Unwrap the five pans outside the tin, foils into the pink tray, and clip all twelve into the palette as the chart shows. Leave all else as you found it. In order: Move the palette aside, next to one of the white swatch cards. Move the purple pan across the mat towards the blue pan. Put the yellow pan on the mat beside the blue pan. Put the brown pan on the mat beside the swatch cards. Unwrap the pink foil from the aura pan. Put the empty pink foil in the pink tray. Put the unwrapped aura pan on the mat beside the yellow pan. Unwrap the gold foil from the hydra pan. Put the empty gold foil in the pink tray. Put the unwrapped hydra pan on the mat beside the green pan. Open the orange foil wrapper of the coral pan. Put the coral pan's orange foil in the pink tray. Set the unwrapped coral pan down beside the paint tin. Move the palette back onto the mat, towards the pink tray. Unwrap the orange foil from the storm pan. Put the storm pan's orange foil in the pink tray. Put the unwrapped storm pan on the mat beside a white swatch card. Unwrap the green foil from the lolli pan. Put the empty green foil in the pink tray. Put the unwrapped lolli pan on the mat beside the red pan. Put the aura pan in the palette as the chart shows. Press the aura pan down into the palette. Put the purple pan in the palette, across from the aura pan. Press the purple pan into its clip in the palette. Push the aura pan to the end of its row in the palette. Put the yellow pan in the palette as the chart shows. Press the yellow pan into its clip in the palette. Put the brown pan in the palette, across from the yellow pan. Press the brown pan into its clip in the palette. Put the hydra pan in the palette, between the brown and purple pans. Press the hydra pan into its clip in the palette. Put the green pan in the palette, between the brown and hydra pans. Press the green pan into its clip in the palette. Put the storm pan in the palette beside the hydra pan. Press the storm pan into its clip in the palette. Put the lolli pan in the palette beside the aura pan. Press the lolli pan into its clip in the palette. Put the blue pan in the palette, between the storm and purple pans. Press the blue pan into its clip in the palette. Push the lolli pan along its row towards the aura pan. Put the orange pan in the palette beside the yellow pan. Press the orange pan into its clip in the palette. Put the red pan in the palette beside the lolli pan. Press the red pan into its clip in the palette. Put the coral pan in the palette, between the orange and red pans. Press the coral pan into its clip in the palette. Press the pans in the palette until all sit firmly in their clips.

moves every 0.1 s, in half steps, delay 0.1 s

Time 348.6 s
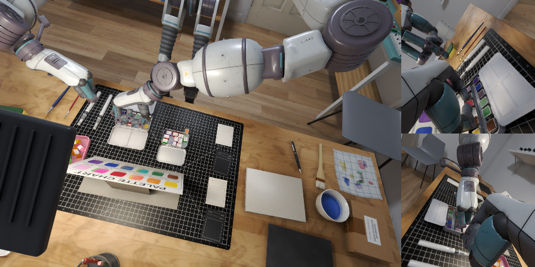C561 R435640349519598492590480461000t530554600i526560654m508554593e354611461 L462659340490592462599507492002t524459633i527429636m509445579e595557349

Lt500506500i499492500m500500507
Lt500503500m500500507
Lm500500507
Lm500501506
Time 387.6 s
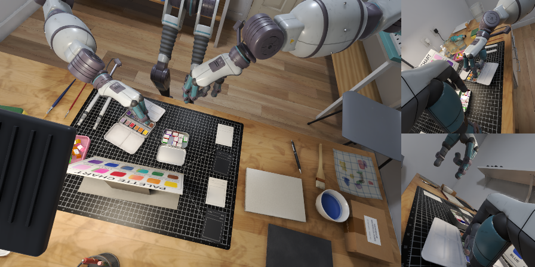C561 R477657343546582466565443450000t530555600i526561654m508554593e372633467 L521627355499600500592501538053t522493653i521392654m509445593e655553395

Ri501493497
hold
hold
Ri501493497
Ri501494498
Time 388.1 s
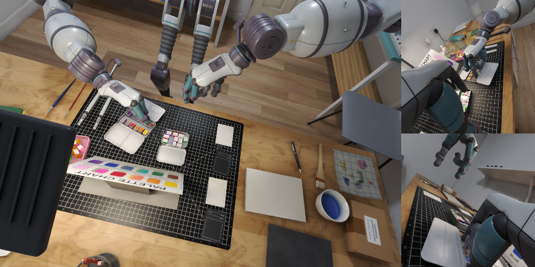C561 R477657343546582466565443450000t530555600i526559653m508554593e372633467 L521627355499600500592501538053t522493653i521392654m509445593e655553395

Ri501495498 Lt500499500i500499500
Ri501495498 Lt523488501i501486498m499500510
Ri501493497 Lt556458491i506462490m497483542
Ri501495498 Lt568429471i511445476m496427561
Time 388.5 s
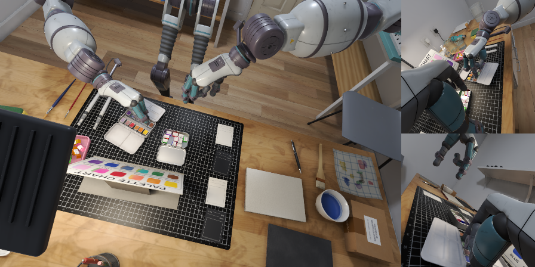C561 R477657343546582465565443450000t530555600i526558653m508554593e372633467 L521627355499600500592501538051t535487655i522384654m508446599e655553395

Lt543411450i511447468m498375526
Lt496415444i511469476m500390493
Lt478446463
Lt480477486i503498498
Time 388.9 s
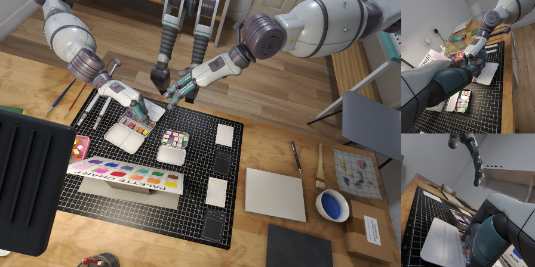C561 R477657343546582465565443450000t530555600i526558653m508554593e371633467 L521627355499600500592501538039t589384597i536325622m506323638e654553395

Ri500496499 Lt495501503i496515515m500509507
Lt497519513i488552534m499557523
Ri501495498 Lt486535517i488590534m501610500
Ri500498499 Lt467547510i494594516m502607459
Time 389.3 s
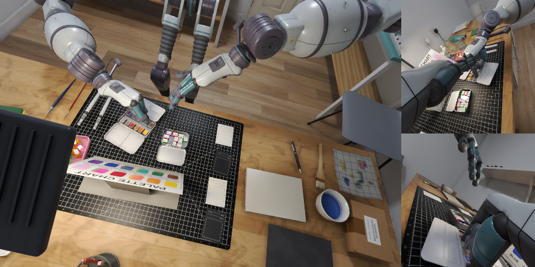C561 R477657343546582466565443450000t530554600i526558653m508554593e371633467 L521627355499600500592501538012t582388602i528356647m505355652e655553395

Lt450550494i500560502m503566440
Ri500496499 Lt455549494i501525497
Ri501495498 Lt455549494i500509498
Ri500497499 Lt460547490i499507498m500501495
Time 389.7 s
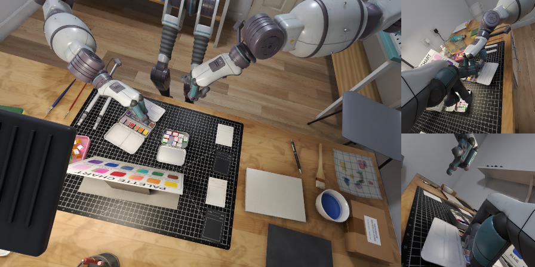C561 R477657343546582466565443450000t530555600i526558653m508554593e371633467 L521627355499600500592501538000t573396612i524425657m508445596e655553395

Ri500498499 Lt460549487i499506498
Ri500499499 L496498497t462547489
L485486490501504502500t463547488i498504498
Ri499500500 L471472481502508504500t464547489i497504498
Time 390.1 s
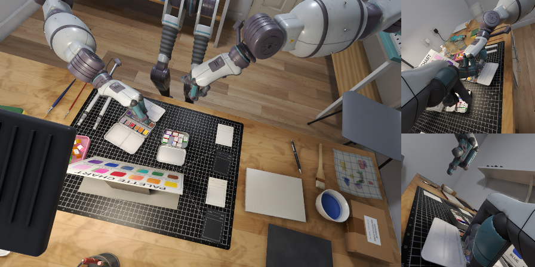C561 R477657343546582466565443450000t530554600i526558653m508554593e371633467 L521626355499600500593501538000t574396612i523426657m508445593e654553395

L455464472503514505500t463548489
L441466464504518507500t463548491i496503498
Ri500499499 L427478454504520507500t459551494i495502498
L419490449504520507500t456554494i496502498
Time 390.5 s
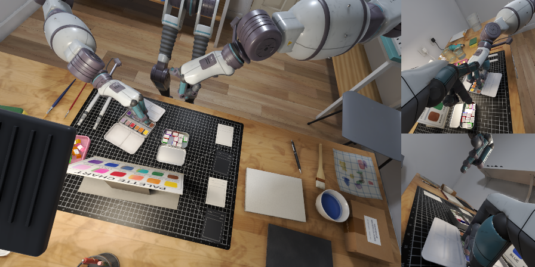C561 R477657343546582466565443450000t530554600i526560654m508554593e371633467 L510619349495600502596504528000t581393604i524428657m508445593e649552387

L414500447505522509500t456554494i496501498e429508425
Ri499500500 L414500447505522509500t458553495
Ri499501500 L416502448505520509500t458554495i496500499
L417508450505520509500t457554494i497500499
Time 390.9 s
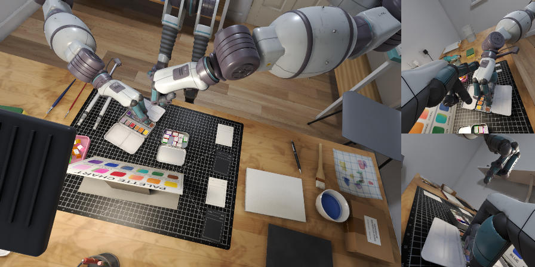C561 R477657343546582466565443450000t530554600i526559653m508554593e371633467 L493619338491599507599508513000t581393604i524428657m508445593e634554371

Ri500499500 L423522451505522509500t457554494
Ri499500500 L430542456505524509500t455556493i497500499
L449568466507522508500t455556493e434554468
Ri500499500 L467588477506520506500t456554494i498499499e446560482
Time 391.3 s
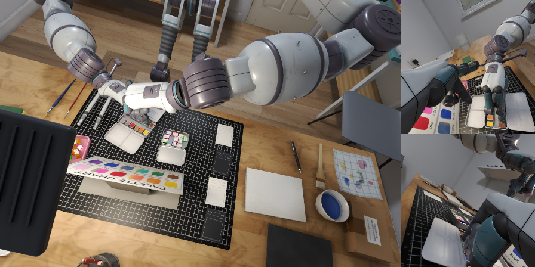C561 R477657343546582466565443450000t530554600i526560654m508554593e371633467 L477624330487598513599514497000t581393604i524428657m508445593e617562360

L478596485506520506500t456555493i498499499e451568490
L479594487504520507500t456554494e450568493
L482586487504518507500t454556492e454562496
Ri500498499 L485570490505514504500t453556492i499499499
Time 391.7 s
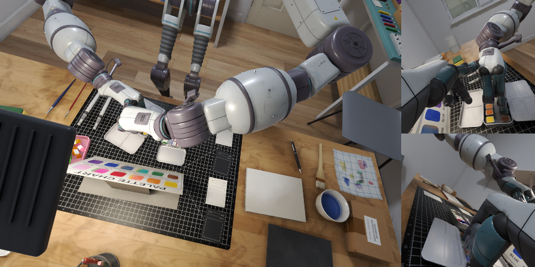C561 R477657343546582466565443450000t530555600i526560654m508554593e371633467 L472643326484597520597519483000t581392603i524428657m508445593e606575357

L494560497503510501500t447566486
Ri500497499 L497538499t446567485
L500518500497502499500t450562486
Ri500497499 Lt456557487i498500499
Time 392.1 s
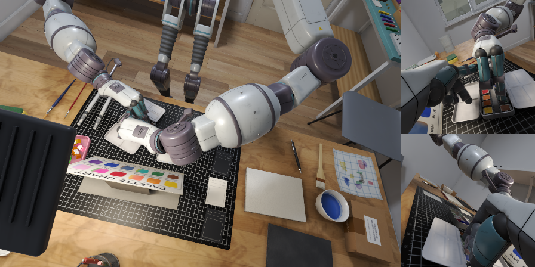C561 R477657343546582465565443450000t530555600i526560654m508554593e371633467 L470653326484596523595521478000t576395609i524427657m508445593e599584357

Lt460554485i498501499
Lt463551487
Ri500498499 Lt461553485i498502499
L500506500t460553487i497502499
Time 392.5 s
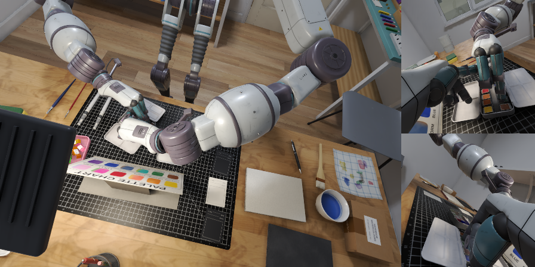C561 R477657343546582466565443450000t530555600i526560654m508554593e371633467 L470653326484596523595521477000t579394607i524426657m508445593e599584357

L500512500t458553493
Ri499500500 L500514500t457554494
Ri500501500 L500512500t457554494i497500499
L500512500t455556493i498500499
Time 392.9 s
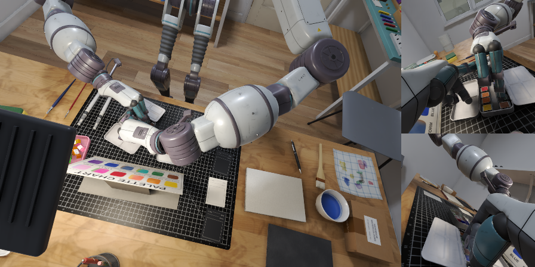C561 R477657343546582466565443450000t530555600i526560654m508554593e371633467 L470655326484596523595521477000t581393604i524427657m508445593e599585357

Ri500496498 L500510500t454556492i498500499
Ri501495498 L500506500t456555493
Ri499500500 Lt455555493
Ri501493497 Lt455555493i499499499
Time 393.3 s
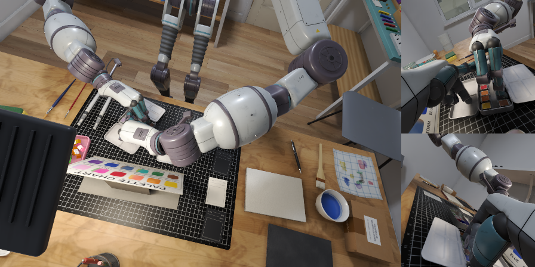C561 R477657343546582466565443450000t530555600i526560653m508554593e371633467 L470657326484596523595521477000t581393604i524428657m508445593e598586357

Ri500498499 Lt455555493
Ri502490496 Lt453557492
Ri500496499 L502504499t453557492
Ri502488496 L502506499t454555493
Ri501492497 L502510499t454555492
Ri502488495 L500510500t454555493
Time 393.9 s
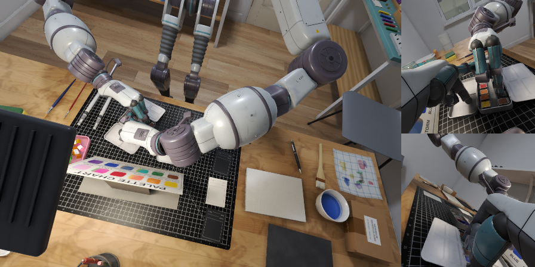C561 R477657343546582466565443450000t530555600i526557653m508554593e372633467 L471657326484596523595521478000t581393604i524428657m508445593e599587358

Ri502489495 L500510500t452557492i500500499
L500510500t452557492i500501499
Ri502490495 Lt453555493i500503499
Lt454555493i500504499
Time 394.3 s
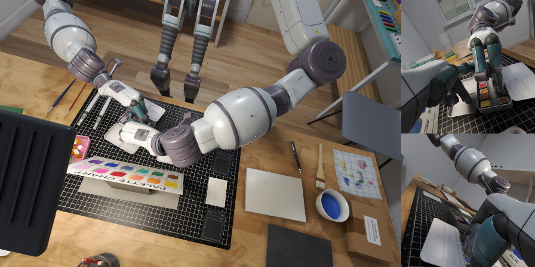C561 R477657343546582465565443450000t530555600i527555652m508554593e372633467 L471658326484596523595521478000t581393604i524428657m508445593e598587358

L502510499499500498500t454555493i501506499
Lt452557492i501507498
Lt453555493i502510498
Lt453555493i502512497
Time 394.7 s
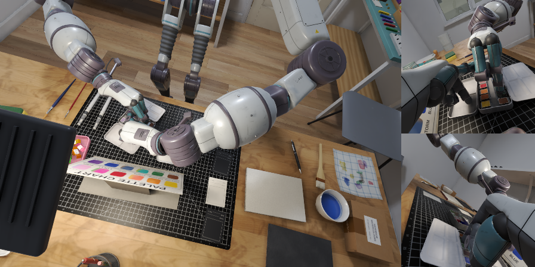C561 R477656343546582465565443450000t530555600i527553651m508554593e372633467 L470658326483596522595522478000t581393604i524428657m508445593e599587358

L502512499t453555493i503515496
Lt451557492
Ri501492496 Lt451557491i503515496
Lt455555490i502516495
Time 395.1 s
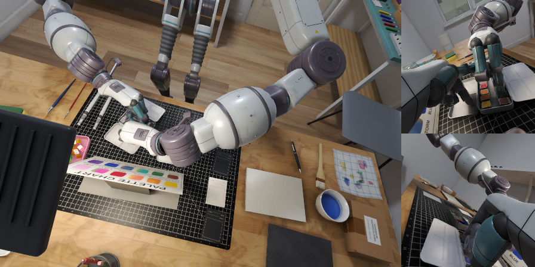C561 R477656343546582465565443450000t530555600i527553651m508554593e371633467 L470658326483596522595522478000t577395608i525430656m508445593e598587358

Ri502491496 Lt459552486i501517495
Lt460552487i502519494
L504510498t456554492i502520493
Lt455554493i503519493
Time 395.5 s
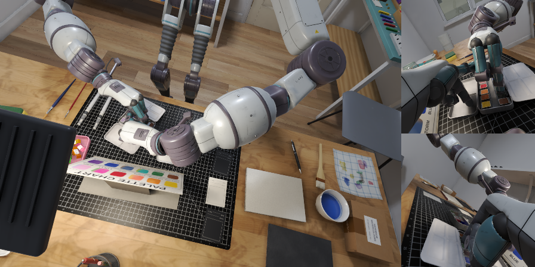C561 R477656343546582465565443450000t530554600i527553651m508554593e371633467 L470658326483596522595522478000t581393604i525436655m508445593e598587358

Ri502492496 Lt453556492i502519492
L503510501t452557492
Ri501493496 L503510501t454555493i499516493
Lt454554494i494513493
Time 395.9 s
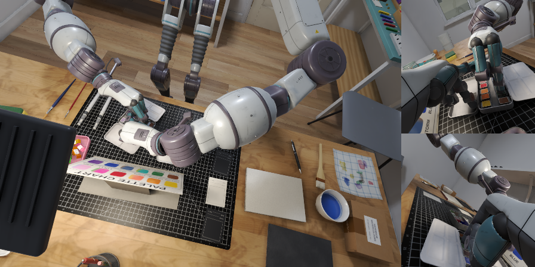C561 R477656343546582466565443450000t530554600i527552650m508554593e371633467 L470658325484596522595521478000t583393603i534446652m508445593e598587358

R498508501i501494497 Lt454554494i493511494
Lt453555493
R496508500 Lt453555493i493512494
Lt455553494
